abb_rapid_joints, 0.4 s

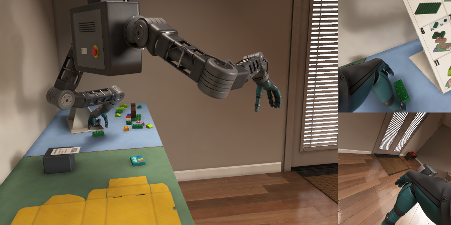R joints 0 65 -6 114 48 -61 28, 506 -407 1020, 0 0 -100, 100 0 0, 96, tips 15 -12 123, 21 106 124, 4 106 125, -13 107 122. L joints -36 0 17 124 -19 -114 147, 127 433 834, 6 20 -98, 96 -29 0, 56, tips 15 1 124, 15 -95 125, 6 -44 74, -10 -40 66. Torso joints 547. Base. Camera -651 -1224 1334, 60 77 -23, 78 -62 -3
T_ROB_R: MoveAbsJ [-0.3,64.8,-6.0,114.0,48.1,-61.2,27.8], vmax, fine, tool0;
T_ROB_R: g_MoveTo 96.0;
T_ROB_R: Set_thumb [14.9,-12.0,123.1];
T_ROB_R: Set_index [21.1,105.7,124.2];
T_ROB_R: Set_middle [3.9,106.3,125.3];
T_ROB_R: Set_ring [-12.5,106.7,121.6];
T_ROB_L: MoveAbsJ [-36.3,0.3,17.3,123.5,-19.4,-114.1,146.6], vmax, fine, tool0;
T_ROB_L: g_MoveTo 55.6;
T_ROB_L: Set_thumb [15.0,1.5,124.1];
T_ROB_L: Set_index [15.1,-94.6,125.5];
T_ROB_L: Set_middle [6.0,-43.5,74.4];
T_ROB_L: Set_ring [-9.9,-40.5,65.6];
Set_torso [546.9];
Set_base [0.0,0.0,0.0];

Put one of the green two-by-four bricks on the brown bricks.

T_ROB_R: MoveAbsJ [-0.4,64.9,-5.9,114.1,48.1,-61.2,27.8], vmax, fine, tool0;
T_ROB_L: MoveAbsJ [-35.2,0.0,17.9,119.8,-19.2,-111.5,147.2], vmax, fine, tool0;
T_ROB_L: g_MoveTo 53.6;
T_ROB_L: Set_thumb [15.0,-1.5,124.1];
T_ROB_L: Set_index [15.1,-92.1,125.5];
T_ROB_L: Set_middle [6.0,-43.5,74.5];
T_ROB_L: Set_ring [-9.9,-40.5,65.7];
